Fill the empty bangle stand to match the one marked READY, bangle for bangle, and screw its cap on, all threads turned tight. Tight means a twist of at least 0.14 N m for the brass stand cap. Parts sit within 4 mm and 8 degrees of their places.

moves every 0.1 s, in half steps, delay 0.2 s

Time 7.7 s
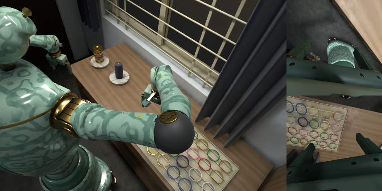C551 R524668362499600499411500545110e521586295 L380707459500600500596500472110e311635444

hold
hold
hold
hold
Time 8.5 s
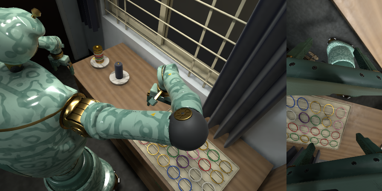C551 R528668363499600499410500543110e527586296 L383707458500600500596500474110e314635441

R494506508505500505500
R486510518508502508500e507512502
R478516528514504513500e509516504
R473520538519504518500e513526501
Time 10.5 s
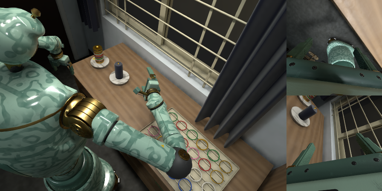C551 R513671417486516598526405519110e532644294 L382707458500600500596500474110e314635441

R576474468541572584500e439590495
R577484447543572584500e431588495
R574502427542570580500e424584495
R564520411541568576500e421576498
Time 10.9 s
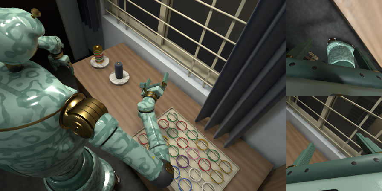C551 R530667415537497593573439470110e521664292 L382707458500600500596500474110e314635441

R553536401537568571500e419568500
R541550396529568563500e419560505
R528562395520564555500e422550508
R519574400509560549500e425544513
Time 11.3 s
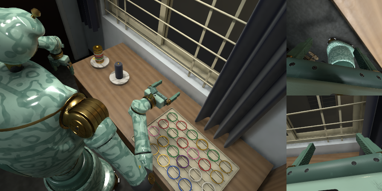C551 R544671396577508563563497423110e505679291 L382707458500600500596500474110e314635441

R511582406497554544500e431540520
R500582413488548540500e438536522
R490580424483540538500e444530525
R483572436480530534500e450524523
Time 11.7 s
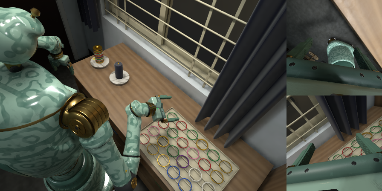C551 R548686375589536526520520404110e489688292 L382707458500600500596500474110e314635441

R478562446481524530500e456518522
R478552456484518525500e464516520
R481538468487512520500e474512517
R486526477491510515500e481508513
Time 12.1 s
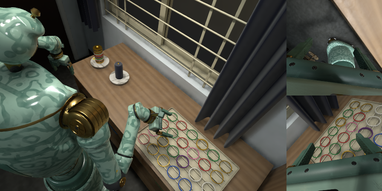C551 R546701362582557502495510401110e478693296 L382707458500600500596500474110e314635441

R491516488494506510500
R495506495
R498500499
hold
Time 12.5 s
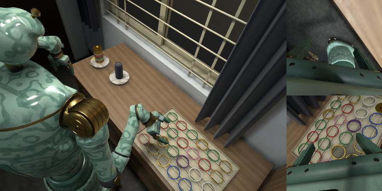C551 R542709355573568489485500401110e474695299 L382707458500600500596500474110e314635441

hold
hold
R500510500500500500474
R501524502
R501542504
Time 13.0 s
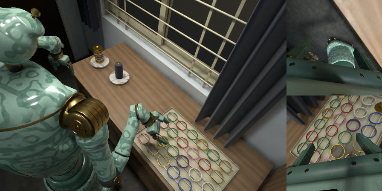C551 R541709355572568489485500401110e474695299 L382707458500600500596500474110e314635441

R502560506
R502568508
R502566508
R499548504
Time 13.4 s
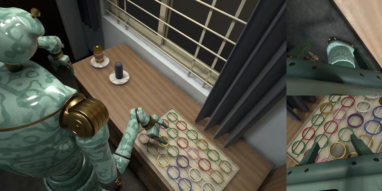C551 R542720356572568489485499401084e475694297 L382707458500600500596500474110e314635441

R499528502502498499500
R498514501
hold
hold
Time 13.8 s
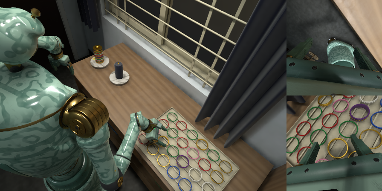C551 R542730357573568489486500401084e476693296 L382707458500600500596500474110e314635441

R500498500
hold
hold
R502498499
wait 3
R500508500
R498518499
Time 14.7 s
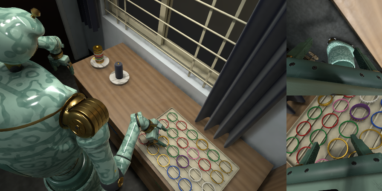C551 R542730357573568490486500401084e477693295 L382707458500600500596500474110e314635441

R498530499
R498538499
R499532498
R499522498
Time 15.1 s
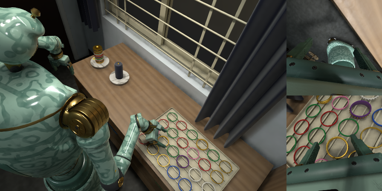C551 R542734357573568490486500401084e477693295 L382707458500600500596500474110e314635441

R500514500
R500508500
hold
hold
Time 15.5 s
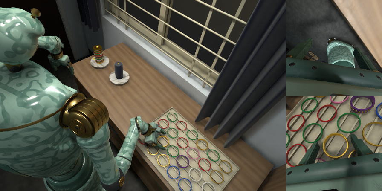C551 R542739357573568490486500401084e478693295 L382707458500600500596500474110e314635441

R500500500500500500484
hold
hold
R499498498501500502496
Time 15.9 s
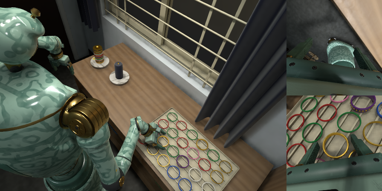C551 R542740357573568490486500401084e478693295 L382707458500600500596500474110e314635441

R499496498
R500482500500494500500
R497464505499488498500
R484446525500478500500
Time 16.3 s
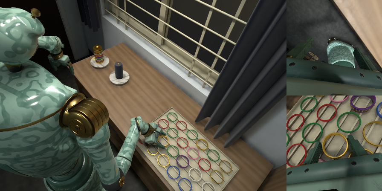C551 R542739357572568490486500401070e478693295 L382707458500600500596500474110e314635441

R472436551500470500500
R460448575500464500500
R450464592500462500500
R445472599500464500500
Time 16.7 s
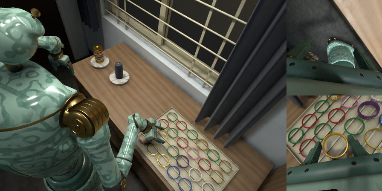C551 R538729363573568501502500400070e480691292 L382707458500600500596500474110e314635441

R445472599500462500500
R443472600502462499500
R443472600502462499500
R443472600501462502500
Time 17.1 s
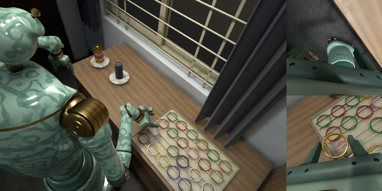C551 R527722384570568521530499404070e483694301 L382707458500600500596500474110e314635441

R443472600501462502500
R443472600502462501500
R443472600502462501500
R443472600500462500500
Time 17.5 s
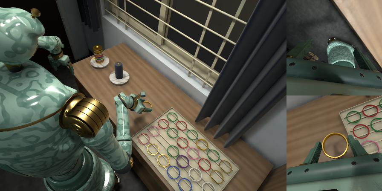C551 R515716405561568540555499417070e486695314 L382707458500600500596500474110e314635441

R441470600500460500500
R441470598501460502500
R443472598501462502500
R443470598502462501500
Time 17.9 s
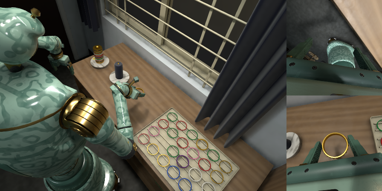C551 R502709427547568556577499436070e490694329 L382707458500600500596500474110e314635441

R443470598502462501500
R443474598501462502500
R441476598501462502500
R440480596501462502500e495462578
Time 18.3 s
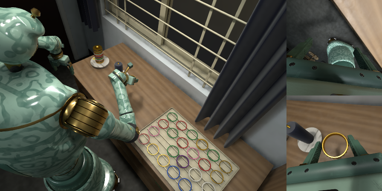C551 R491704446532568566590499457070e493689347 L382707458500600500596500474110e314635441

R440486596502462501500
R440492596502464501500
R447494588501466502500
R459498566501474502500
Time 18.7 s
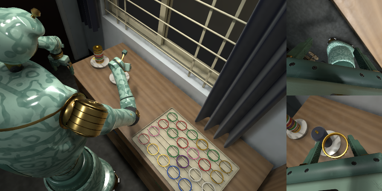C551 R477700470510569572599499487070e493681364 L382707458500600500596500474110e314635441

R474498542502484501500
R489498520502492499500
hold
R500500500
